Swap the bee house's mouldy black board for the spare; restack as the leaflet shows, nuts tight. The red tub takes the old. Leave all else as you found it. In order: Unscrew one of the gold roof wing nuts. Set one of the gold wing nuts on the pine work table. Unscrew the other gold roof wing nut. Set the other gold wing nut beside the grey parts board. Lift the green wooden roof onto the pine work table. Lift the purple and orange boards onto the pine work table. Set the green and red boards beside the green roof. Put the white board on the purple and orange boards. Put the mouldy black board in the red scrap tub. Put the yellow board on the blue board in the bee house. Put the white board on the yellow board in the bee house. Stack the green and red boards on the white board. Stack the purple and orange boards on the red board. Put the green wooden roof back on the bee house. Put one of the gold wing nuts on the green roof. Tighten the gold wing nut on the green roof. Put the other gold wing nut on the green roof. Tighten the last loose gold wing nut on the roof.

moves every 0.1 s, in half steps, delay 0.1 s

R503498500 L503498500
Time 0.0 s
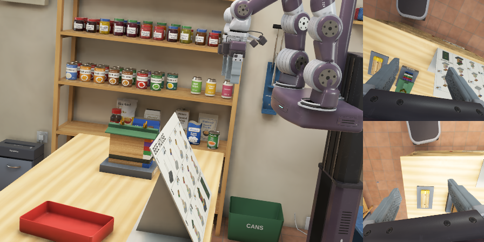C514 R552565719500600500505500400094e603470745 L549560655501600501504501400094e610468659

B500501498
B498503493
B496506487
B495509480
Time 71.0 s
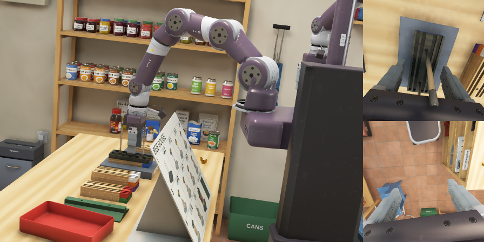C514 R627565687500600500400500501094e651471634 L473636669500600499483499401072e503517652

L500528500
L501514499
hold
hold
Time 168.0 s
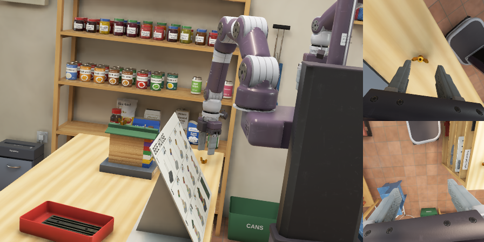C514 R627565687500600500400500501094e651471634 L540640708499600500559500419050e547518682

L498510504501496499500
L495520510501494499500
L495528510
L498528504500498500500
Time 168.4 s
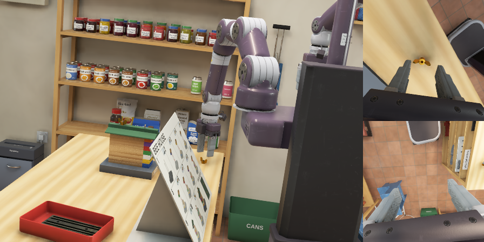C514 R627565687500600500400500501094e651471634 L539644709500600500561500421050e546522683

L500526500
L500524500
L501522499
L501518499
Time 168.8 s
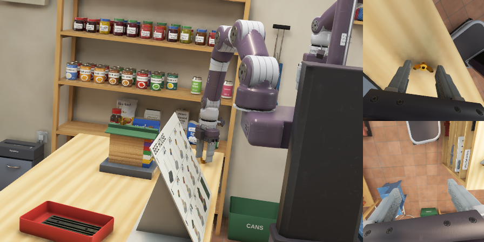C514 R627565687500600500400500501094e651471634 L539650710500600500561500421050e546527685

L501510499
hold
hold
hold
L500498497500502500480
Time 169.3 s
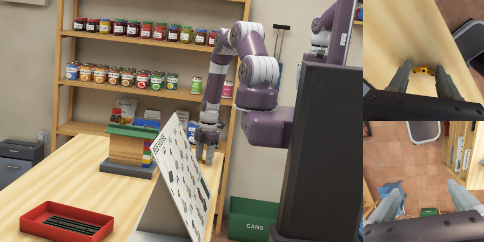C514 R627565687500600500400500501094e651471634 L539652710500600500561500421050e546529685

hold
L501498499501502499500
hold
hold
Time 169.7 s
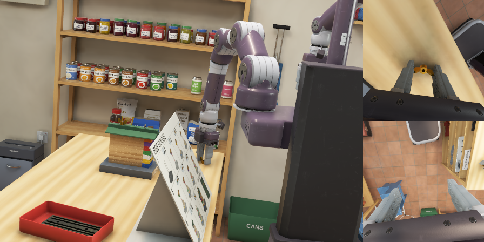C514 R627565687500600500400500501094e651471634 L539652710501600500560500420039e545529685

L500494497
L502478496
L502458496
L500434497
